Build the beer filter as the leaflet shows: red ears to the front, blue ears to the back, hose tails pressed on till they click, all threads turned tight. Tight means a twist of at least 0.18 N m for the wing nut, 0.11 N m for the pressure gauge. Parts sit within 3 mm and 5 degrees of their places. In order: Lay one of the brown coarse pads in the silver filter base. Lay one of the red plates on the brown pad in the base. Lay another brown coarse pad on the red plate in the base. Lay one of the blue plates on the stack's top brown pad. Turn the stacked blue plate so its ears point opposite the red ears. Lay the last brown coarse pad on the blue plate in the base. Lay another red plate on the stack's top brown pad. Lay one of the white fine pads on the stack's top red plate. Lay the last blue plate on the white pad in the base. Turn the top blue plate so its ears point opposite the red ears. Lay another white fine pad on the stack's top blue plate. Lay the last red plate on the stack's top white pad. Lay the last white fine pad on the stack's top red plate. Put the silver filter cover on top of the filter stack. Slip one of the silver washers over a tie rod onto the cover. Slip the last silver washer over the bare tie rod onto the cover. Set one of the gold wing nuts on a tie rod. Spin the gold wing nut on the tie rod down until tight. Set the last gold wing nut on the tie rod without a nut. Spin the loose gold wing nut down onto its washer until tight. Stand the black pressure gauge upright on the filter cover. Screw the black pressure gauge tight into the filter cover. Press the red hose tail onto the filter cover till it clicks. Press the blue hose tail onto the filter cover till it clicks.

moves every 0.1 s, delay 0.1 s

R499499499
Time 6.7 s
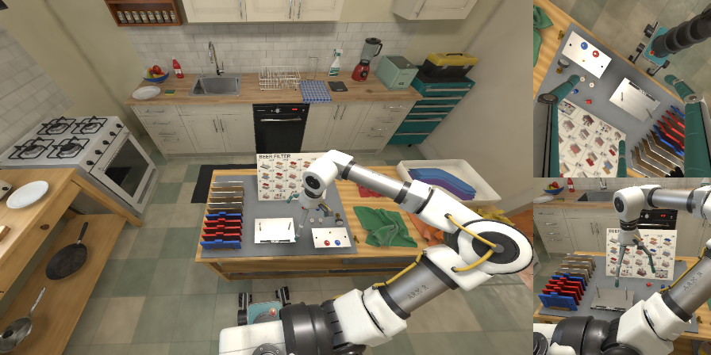C552 R540674335500600500401500487175t500404700i583548700m417548700e612592284

R499497499t500506500i495497500m505497500
R499494499t500512500i490494500m510494500
R499493498t500512500i490494500m510494500
Rt500511500i491495500m509495500
Rt500511500i490495500m510495500
Rt500511500i490495500m510495500
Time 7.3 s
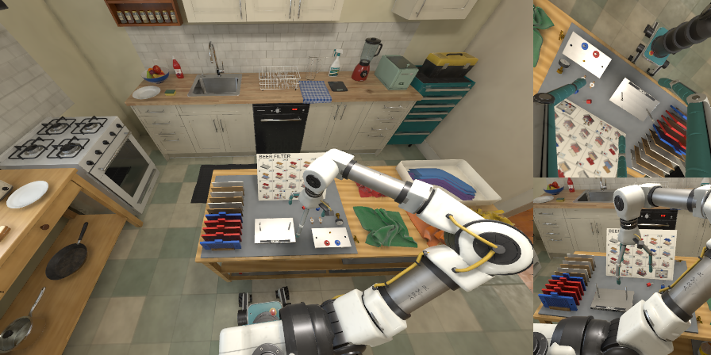C552 R540673335500600500401500487149t500420700i570540700m430540700e612591283

Rt500511500i491495500m509495500
Rt500511500i491494500m509494500
Rt500511500i491494500m509494500
Rt500511500i491494500m510494500
Rt500511500i490494500m510495500
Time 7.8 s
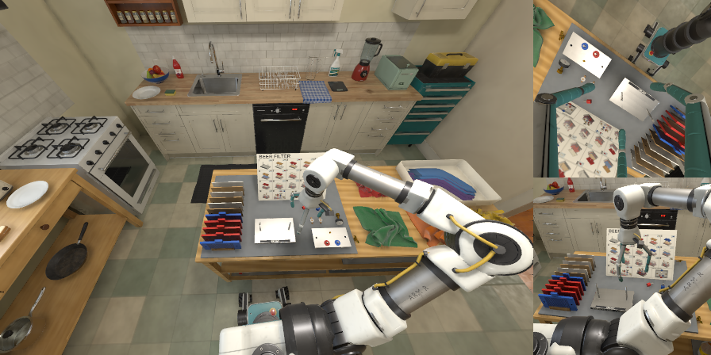C552 R540672335500600500401500487113t500438700i555531700m445531700e612591283

R498498498t500511500i490495500m510494500
Rt500511500i490495500m510494500
Rt500512500i490494500m510494500
Rt500512500i490494500m510494500
Rt500512500i490494500m510494500
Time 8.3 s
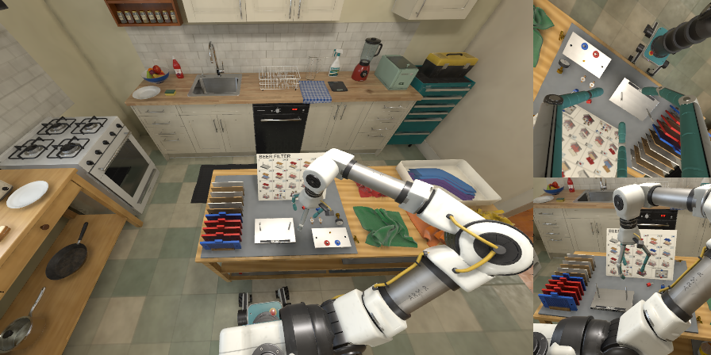C552 R540672335500600500401500487077t500457700i540523700m461523700e612591283

Rt500512500i489494500m511494500
Rt500513500i489494500m511494500
Rt500513500i489494500m511494500
Rt500511500i489494500m511494500
Rt500506500i495497500m505497500
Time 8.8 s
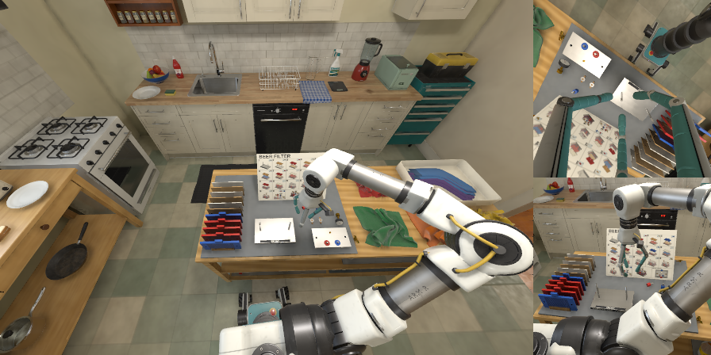C552 R540672335500600500401500487038t500477700i523514700m477513700e612591283

Rt500503500i495497500m505497500
Rt500505498i494496498m506497498 B500501500
Rt500501500i497498500m503498500 B501505499
Rt500499500 B501514498
B502524497
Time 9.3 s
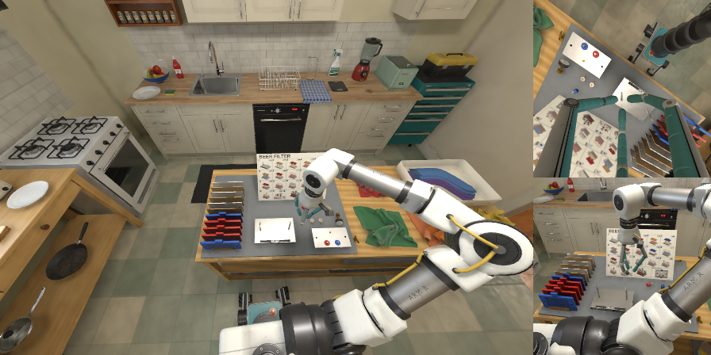C552 R539672335500600500401499487021t500483699i515509699m485509699e609591283

B504535496
B505544495
B506551494
B506557494
B507562493
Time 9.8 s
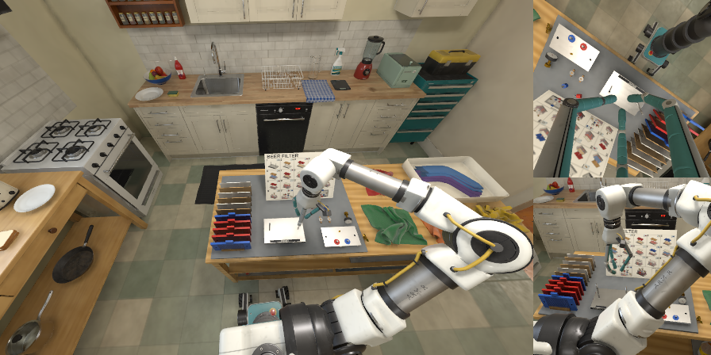C552 R537672334500600500401500487023t500481699i516509700m485509700e605590283

R500499499 B507567492
B508570491
B508573491
B508573491
B508573492
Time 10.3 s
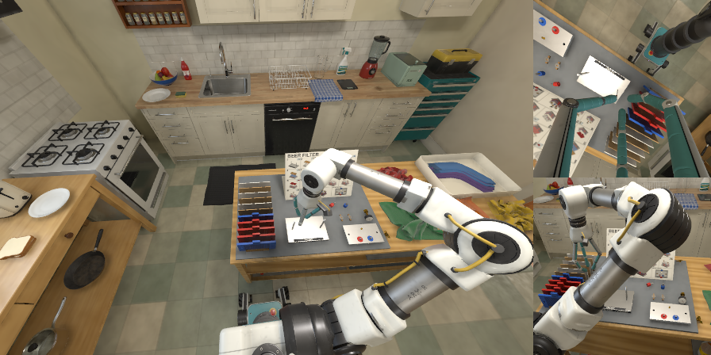C552 R538672334500600500401500487023t500481699i516509700m485509700e606591283

B508570492
B508567492
B507561493
B506555494
B505548494
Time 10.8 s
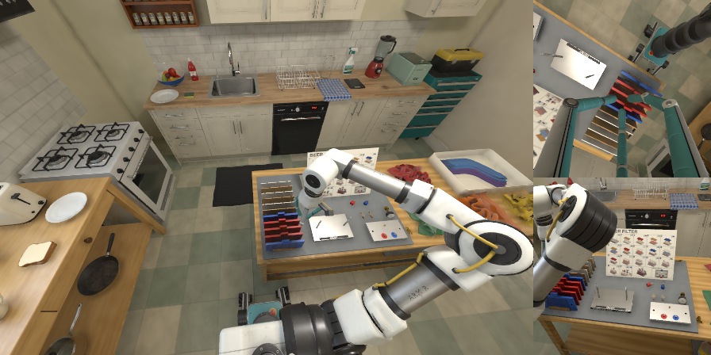C552 R541672335500600500401500487023t500481699i516509700m485509700e611592283

B505540495
B504531496
B502522498
B501512499
hold
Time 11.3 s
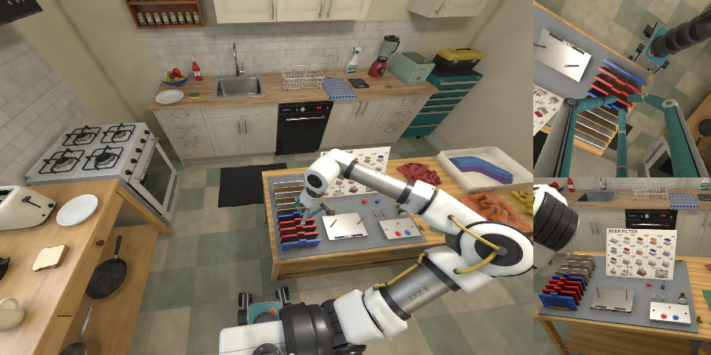C552 R542672335500600500401500487023t500481699i516509700m485509700e615592283

hold
hold
hold
hold
hold
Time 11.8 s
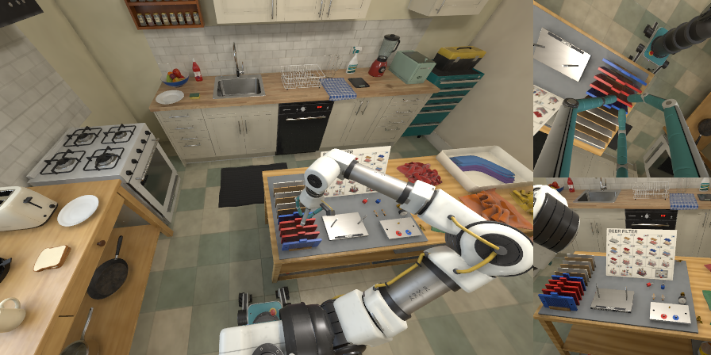C552 R540672335499600500401499487023t500481699i516509700m485509700e612592283

hold
hold
hold
hold
hold
R498499498
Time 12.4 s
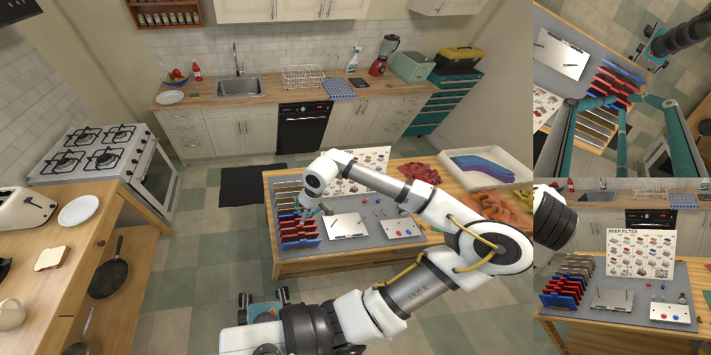C552 R540672335500600500401500487023t500481699i516509700m485509700e612591283

R496499498500501502500
R494498497499502504500e505503496
R491497496499503507500e507503494
R488496495498505510500e508503491
R484495495498506513500e509503489
R480493496498509516500e511504487
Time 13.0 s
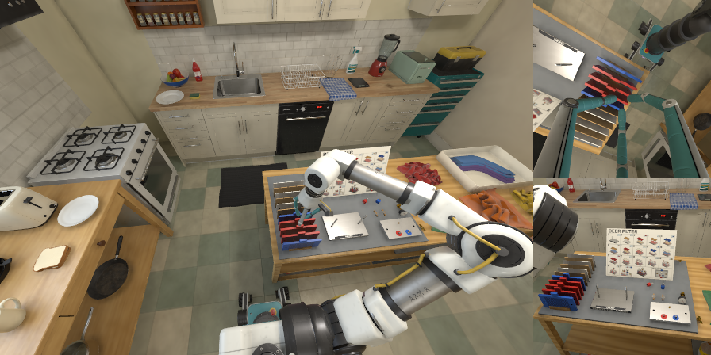C552 R537672334492600498401492491023t500481699i516509700m485509700e613591281

R477490498497510519500e512505485
R474486500497513522500e514506483
R473482503497515525500e515507481
R472476508497518528500e517509478
R474470513497521530500e518510477
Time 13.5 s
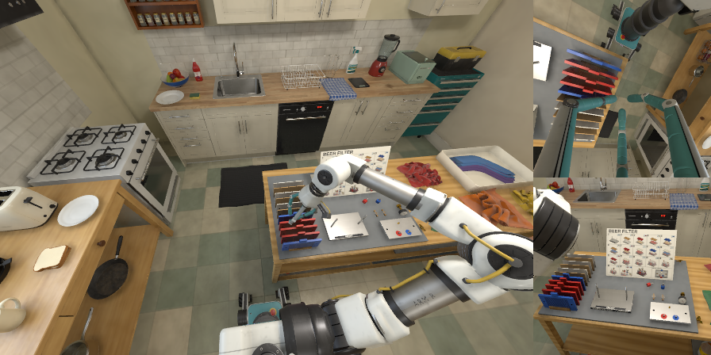C552 R526667334466594497406466507023t500481699i516509700m485509700e617592275

R477464521497524532500e519512475
R482459530497528534500e520514474
R491454538496532536500e521516473
R502451547496535538500e522518472
R518450556495539539500e523521471
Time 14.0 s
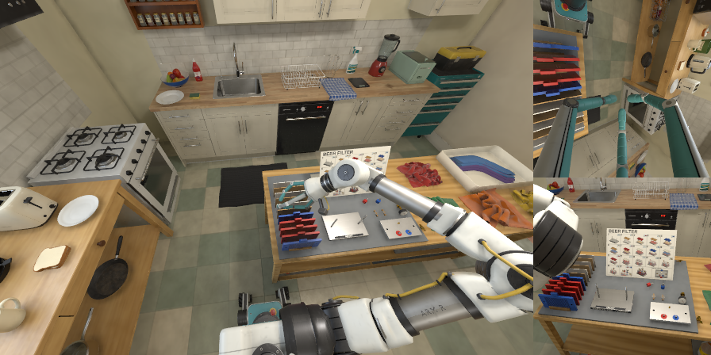C552 R516651344430571511437432538023t500481699i516509700m485509700e624596265

R535453564493543539500e523523471
R554460570491546539500e523526471
R573472572488549538500e522528472
R592490570484552537500e522530472
R608511564479554536500e522533473
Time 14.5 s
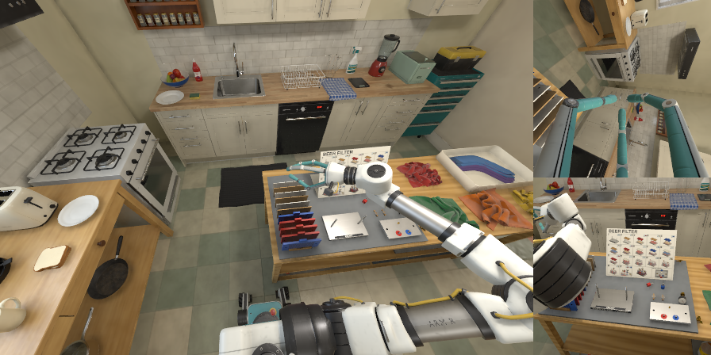C552 R532633373421534551508423564023t500481699i516509700m485509700e631604255

R619537554475555535500e521535474
R624564539470555534500
R619589521465553531500e518537479
R604598504464547527500e517537483
R580584494468537519500e514535490
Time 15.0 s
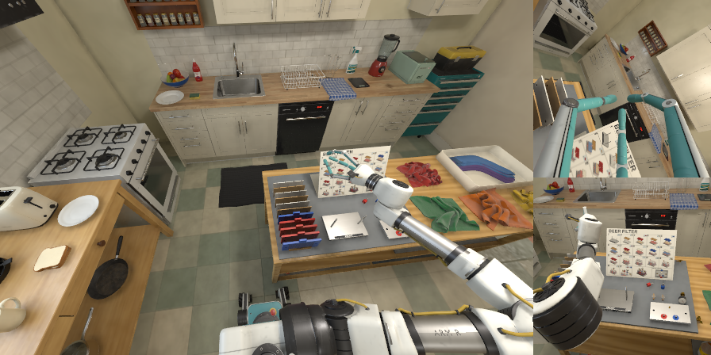C552 R579651395457532584579468552023t500481699i516509700m485509700e638617246

R552551493476524510500e513534496
R526514497485510501500e511531502
R507486500492498496500e509529509
R498478499495490495500e509532511
R497490497494487496500e510540514
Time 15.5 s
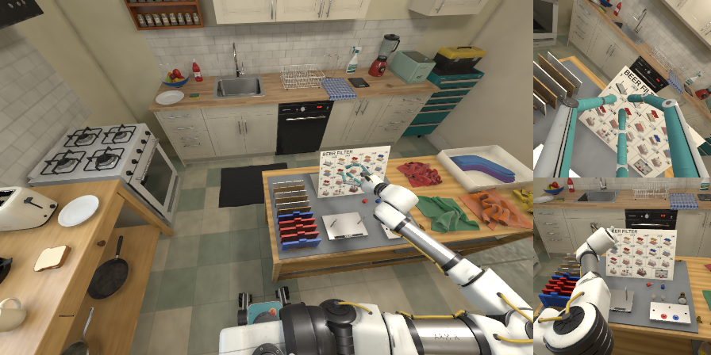C552 R598667394473551582592488538023t500481699i516509700m485509700e643630247

R498512495492486498500e509543517
R497530496490486500500e508544519
R492539496489485501500e505539523
R484539496489484501500e503535526
R476536496489482501500e501531530
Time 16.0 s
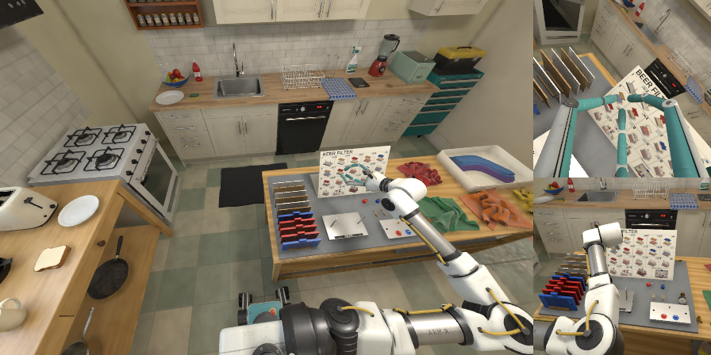C552 R597675392460560570583492555023t500481699i516509700m485509700e645646254

R469531495490480500500e498525533
R464526494492477500500e496520535
R461520493493476500500e495516535
R460514491494475500500e494513536
R459508490495475500500
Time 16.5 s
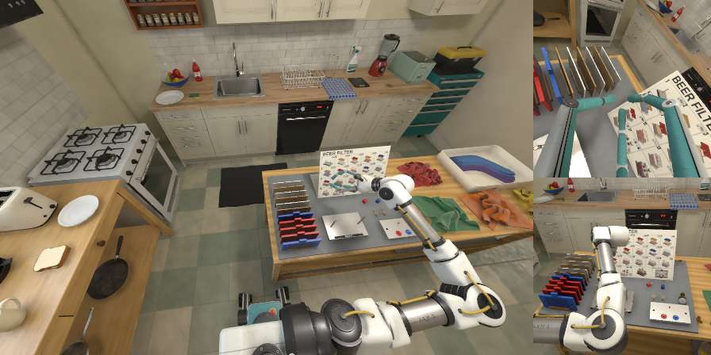C552 R583687389443567548564500577023t500481699i516509700m485509700e644654266

R460504489497475499500
R462500488498475499500
R465496487499475499500e491503533
R468493487499476499500
R471490486500477499500
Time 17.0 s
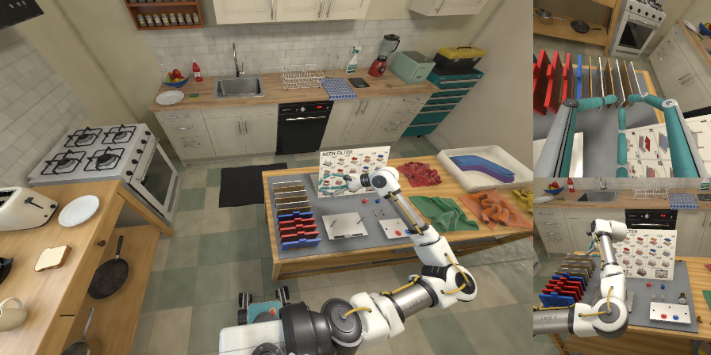C552 R568689383432569524536503593023t500481699i516509700m485509700e640657279

R473487486500478498500e491486526
R477487486500480499500
R480486487501481499500
R483486488501483499500
R486487489501485499500
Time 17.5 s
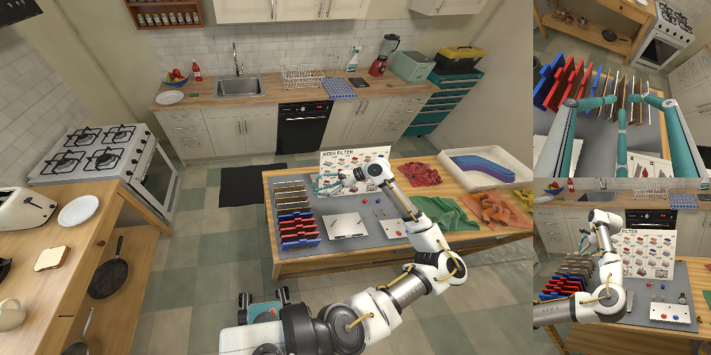C552 R559684377428570505509502600023t500481699i516509700m485509700e637653288

R488487489501487499500
R490488490501488499500
R492489491501490499500
R494491493501492499500
R495493495501494500500
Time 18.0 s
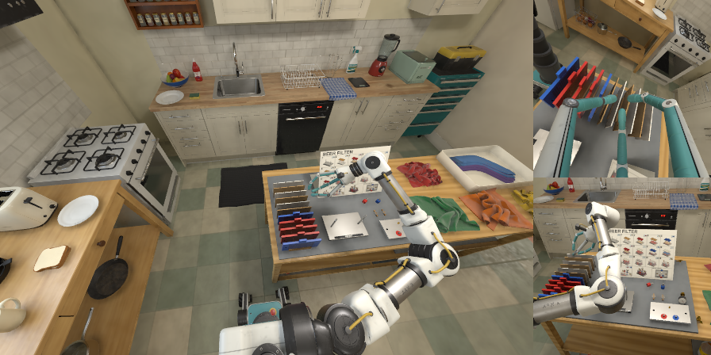C552 R555680372429570494492500600023t500481699i516509700m485509700e634652293

R497495495500496500500
R497496497
hold
R498498498
hold
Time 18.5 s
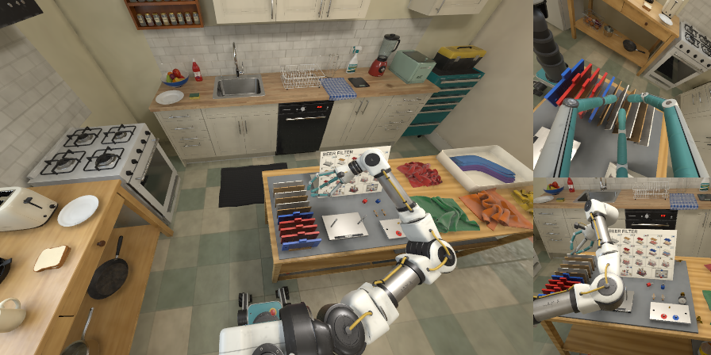C552 R555679371430570491487500599023t500481699i516509700m485509700e634652294

hold
hold
R499504499
R498512499
R497526498
R496540498
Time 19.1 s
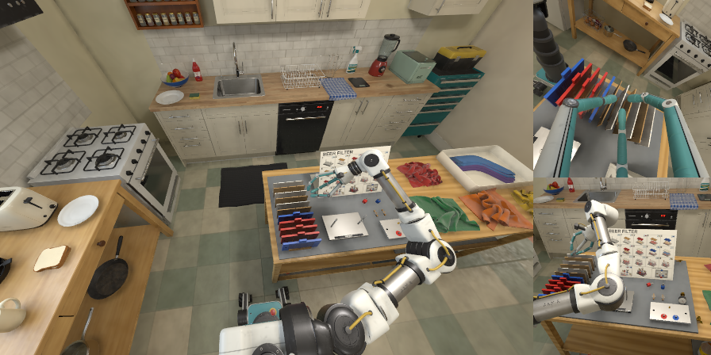C552 R555682371430570491487500599023t500481699i516509700m485509700e634653293

R495551498501499499500
R496557498
R496555498
R496547498
R497533499
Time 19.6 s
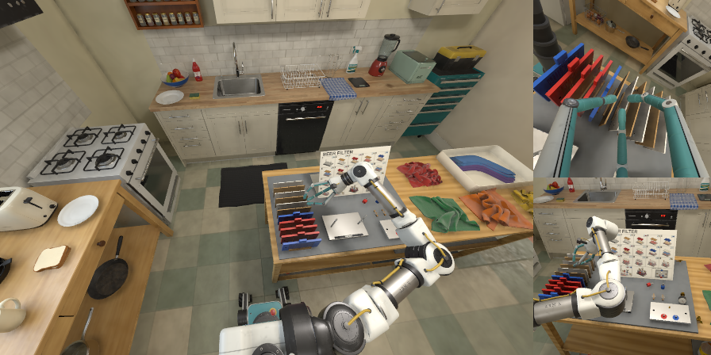C552 R553703371430571490486500599023t500481699i516509700m485509700e635658291

R497521499
R498510499
hold
hold
hold
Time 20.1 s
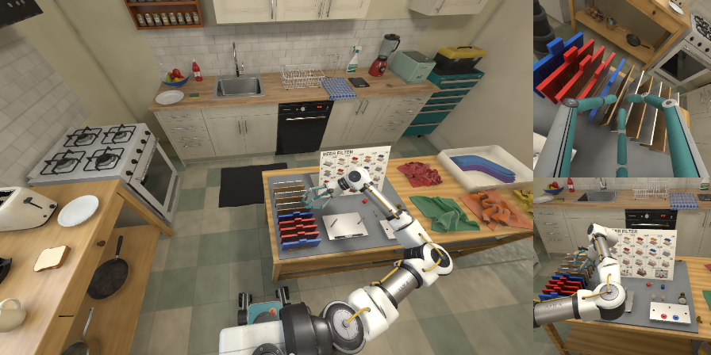C552 R553708371430571491486500599023t500481699i516509700m485509700e635659291

hold
R499503498
R498508498
R497517497
R495524497e500503500
R492525497
R490522497t500503500i497498500m503498500
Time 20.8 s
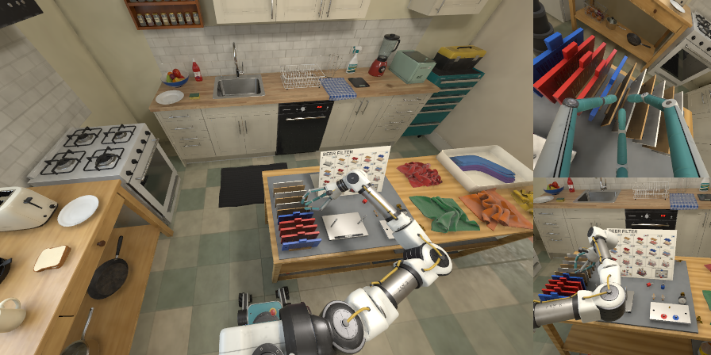C552 R552714370430571490486500599023t500481699i516509700m485509700e635660291

R491515497t500505500i495497500m505497500
R493509497t500505500i495497500m505497500
R495504498t500505500i495497500m505497500
Rt500505500i495497500m505497500
Rt500505500i495497500m505497500
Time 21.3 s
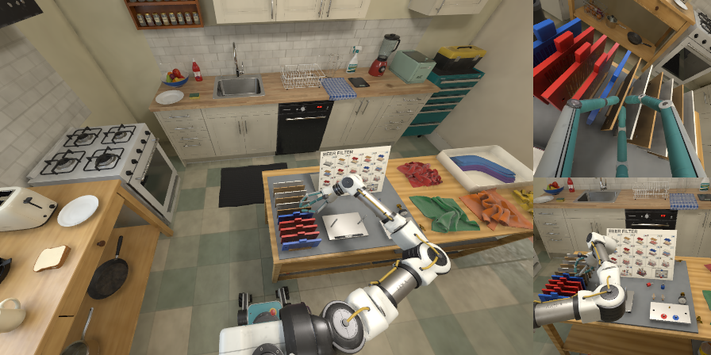C552 R550719370430571491486500599009t500488699i510505700m491505700e635661291

Rt500505500i495497500m505497500
Rt500501499i498499499m502499499
Rt500506497i493495496m508495496
Rt500511495i487491493m513491493
Rt500515494i484489492m516489492
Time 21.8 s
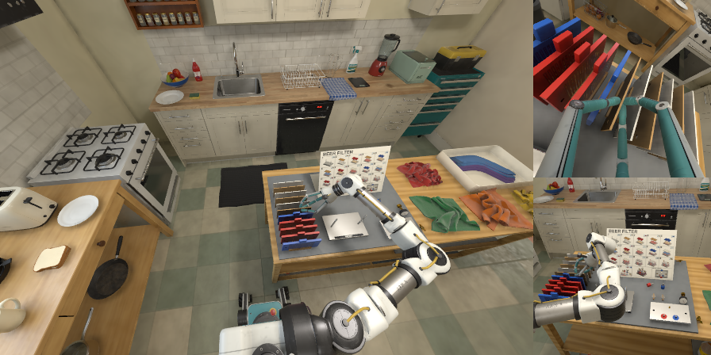C552 R549719370430571491486500599002t500490699i505504699m495504699e635661292

Rt500514495
Ri486490493
Rm514489493
hold
hold
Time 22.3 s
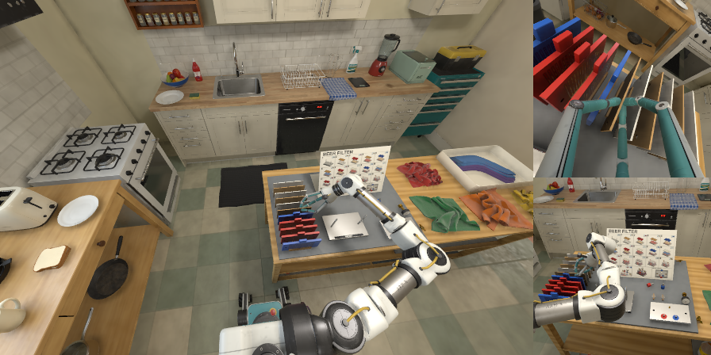C552 R549719370430571491486500599000t500491699i505503699m496503699e635661291

R499494499
R499487499
R499472499
R499458498i486489493
R499445499
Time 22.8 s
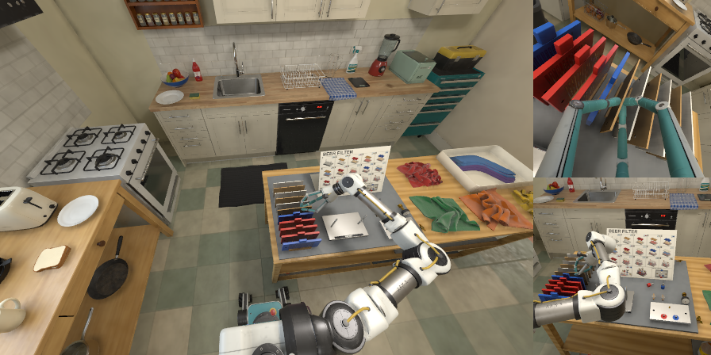C552 R549715370430571491486500599000t500491699i504503699m496503699e635660291

R499438498
R501436498501500501500
R503438497502500501500i487488493m513488493
R511448493507500501500
R520460488513500502500
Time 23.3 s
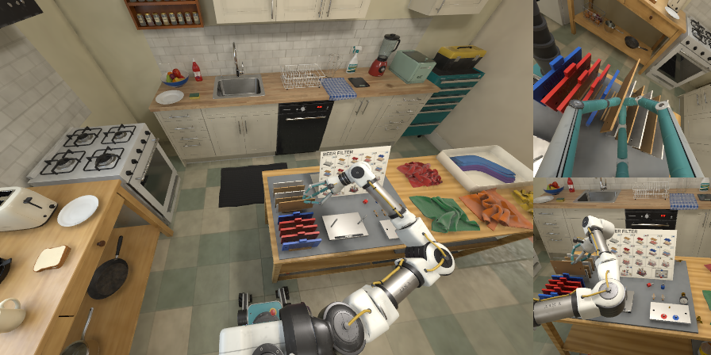C552 R550692370430571492487498599000t500491699i505503699m496503699e635655291

R529473484518501503500
R536482481522501503500
R538488480524501504500
R539491480525500503500
R539492480526500503500
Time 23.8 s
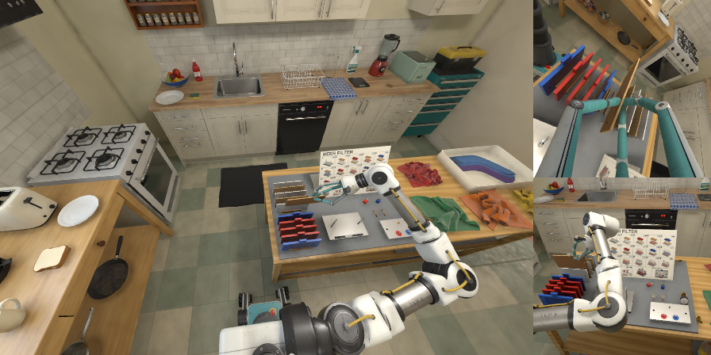C552 R562683366427568510488473596000t500491699i505503699m496503699e643654270

R540492480526500503500
R540493480525500503500e507498433
R540493480525500503500
R539496481525501504500i488488493m512487493
R539500481526501504500
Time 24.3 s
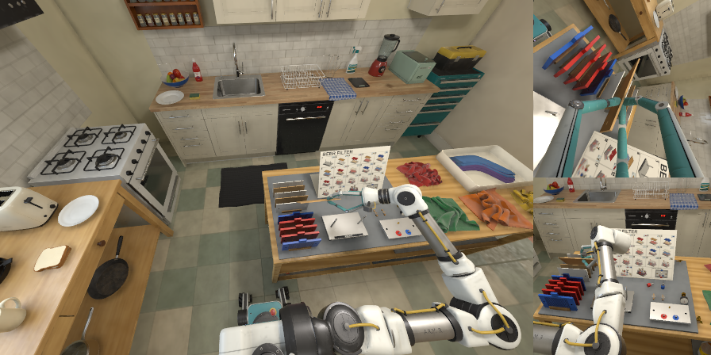C552 R578680361424557532490442581000t500491699i505503699m496503699e646653245

R539507481526501503500
R540513481526500503500
R540520481525500503500
R540524481525500503500
R540527481526501503500e492532469
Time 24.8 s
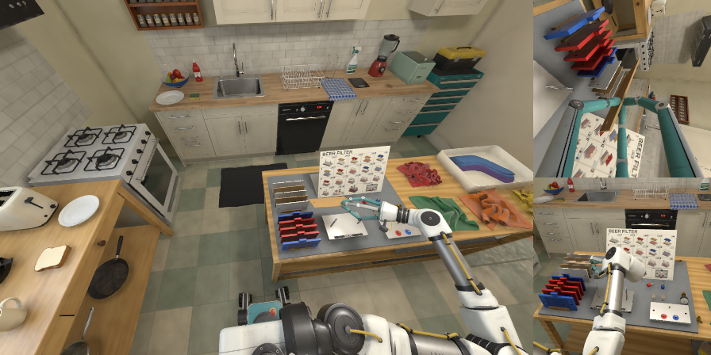C552 R593683355422539549495418557000t500491699i505502699m496502699e644657227

R541528481527501503500
R541528482527501503500e487563480
R541528482526500503500e484573487
R539528483526500503500e480582495
R538530484525500503500i489488494m511488494e477582505
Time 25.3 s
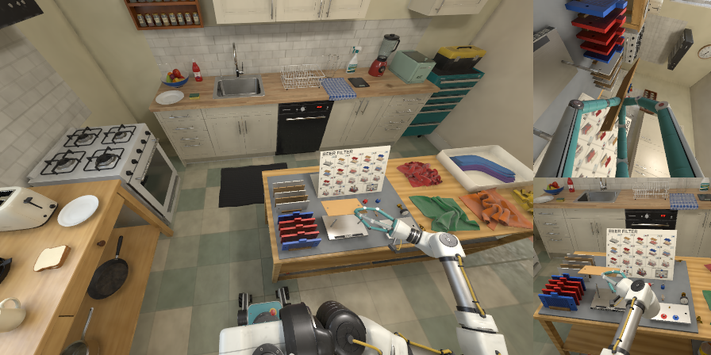C552 R610692349421515559500403525000t500491699i505502699m496502699e639678218

R532528487523500503500e476575511
R526525489519500502500i484491493m516491493e478564516
R516519492513500501500e482548516
R509513495e487533513
R503506498503500500500
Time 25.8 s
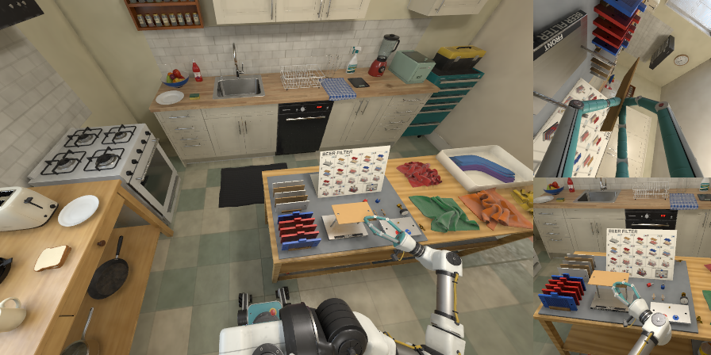C552 R621701345421496561504400499000t500491699i504503699m496503699e631701222

R501503499
hold
R499499499
hold
hold
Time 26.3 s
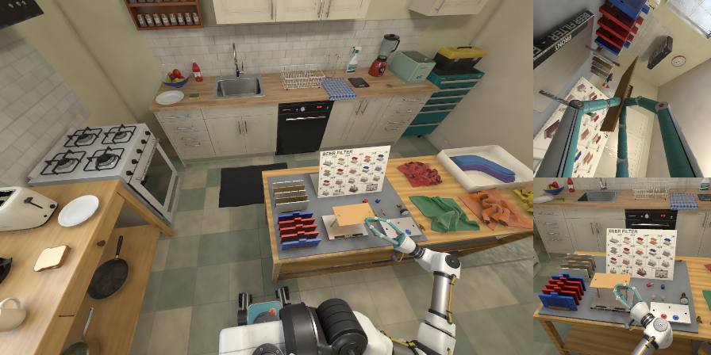C552 R622702345421495561504400497000t500491699i504503699m496503699e630704222

hold
hold
R499498500
hold
R498498500
hold
hold
hold
R499498499
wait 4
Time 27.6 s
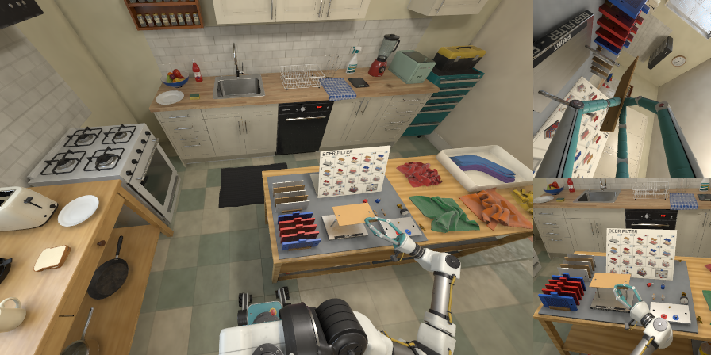C552 R622702345421495561504400497000t500491699i504503699m496503699e630703222

R499500499
R499506499501500501500
R498513499501500502500
R498519499
R498521499501500502500
R498518499
R498513500
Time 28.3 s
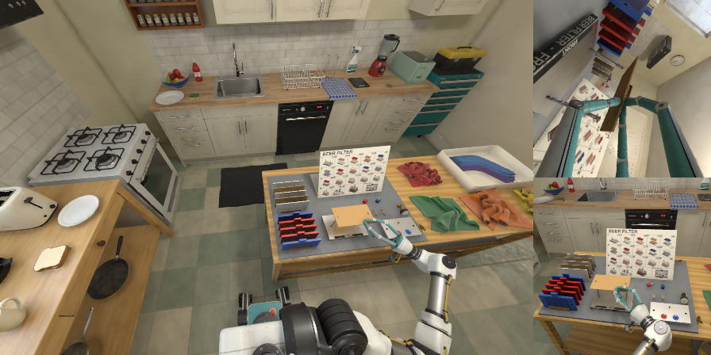C552 R622708345421493561506400496000t500491699i504503699m496503699e628707223

R498507500
R498503499
hold
R499500498
R500499499
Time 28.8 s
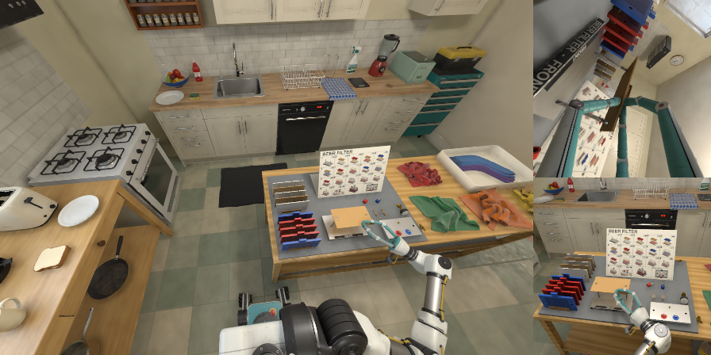C552 R621711345421492561506400496000t500491699i504503699m496503699e628707224

hold
R499499500
R498500500
R498501500
R499503499
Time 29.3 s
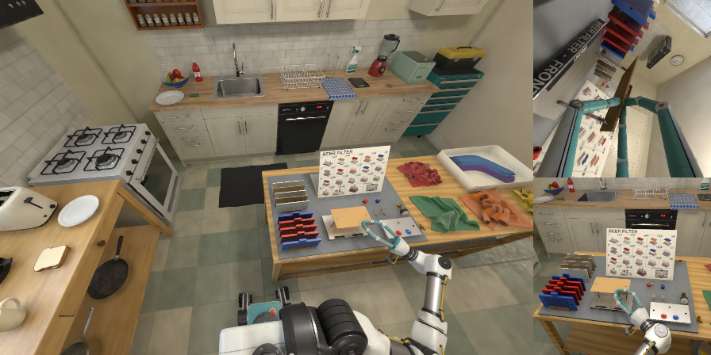C552 R622711345421493561506400496000t500491699i504503699m496503699e628707224

R499502499
hold
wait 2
R499500499t500506498i492495496m508495496
R499501499t500499500i500500501m500500501
R499503499499500499500i501500500m499500500
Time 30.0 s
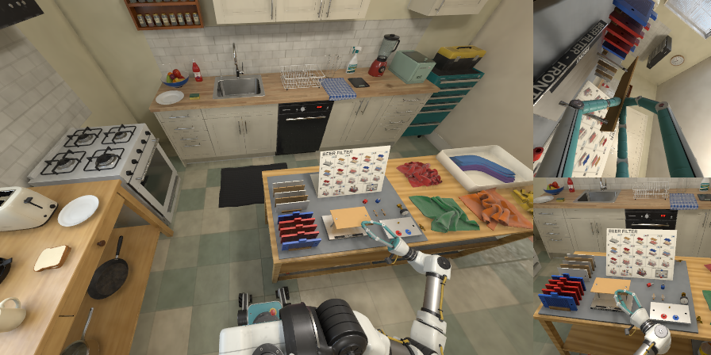C552 R622712345421493561506400496001t500491699i505504699m496504699e628708224

R498505500498500497500t500499500i501501500m499501500
R498508500495500493500t500499500i502500499m498501499
R496511501491500489500t500498499i502501499
R496513502488500484500t500491500i510505500m491505500
R495515502487500482500t500485500i514507500m488506500
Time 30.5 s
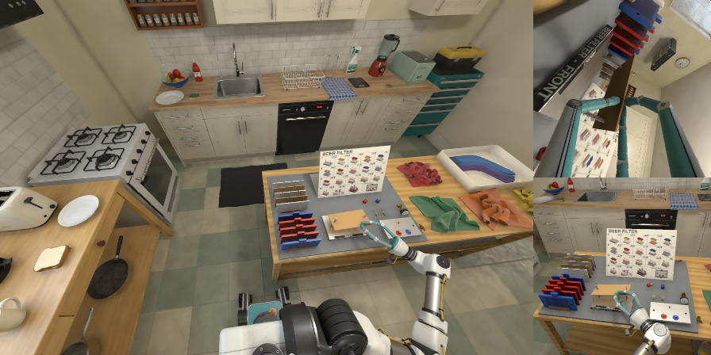C552 R621716345421502561499400502007t500487699i507506699m493505699e630704222

R495517502486500481500t500489501i511505501
R495519502486500482500t500496500i505502500
R495519502487500483500t500503500m498501500
R496519501488500484500t500503500
R501515498490500487500
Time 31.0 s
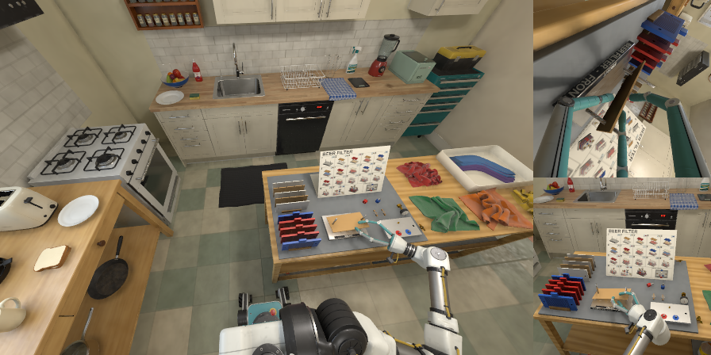C552 R620725346425531558475405519032t500476699i519511699m481511699e635693221

R506511494493500490500
R511505490
R514502487498500497500
R513499488
R510499490
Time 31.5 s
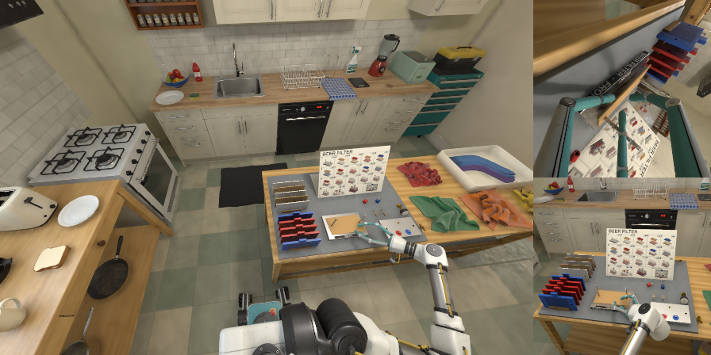C552 R624730343429544555465410526032t500478699i519511699m481511699e636690219

hold
R502498497
hold
hold
R499499499
